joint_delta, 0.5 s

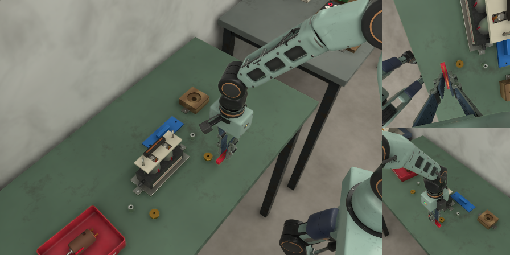R joints 28 22 17 120 -10 39 -73, 427 -93 941, 0 0 -100, 93 -36 0, 12. Torso joints 374. Base. Camera 333 531 1841, 19 -59 -79, -95 -31 1

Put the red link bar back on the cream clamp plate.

R436526521304508676553495 B500500500
